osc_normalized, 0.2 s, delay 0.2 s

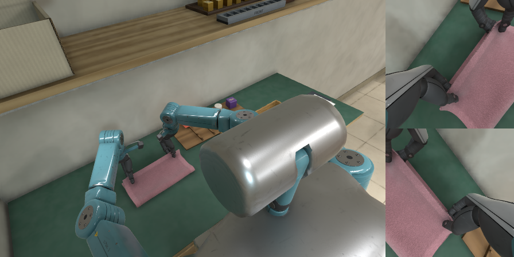R 625 -47 35, -43 -10 -90, 88 20 -44, 0, tips 17 43 123, 22 57 126, 5 54 124. L 609 153 36, -50 7 -87, -86 11 50, 0, tips 16 -36 126, 20 -52 126, 5 -48 126. Base. Camera -23 223 794, 65 -38 -66, -55 -84 -6

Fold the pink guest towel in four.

[0.016, 0.003, 0.007, 0.013, -0.024, -0.001, 0.90, -0.011, -0.097, 0.031, 0.007, 0.073, 0.022, -0.004, 0.036, 0.012, 0.015, 0.001, 0.004, -0.002, -0.025, 0.001, 1.00, -0.009, 0.102, 0.034, 0.006, -0.077, 0.025, -0.003, -0.067, 0.014, 0.000, 0.000, 0.000]
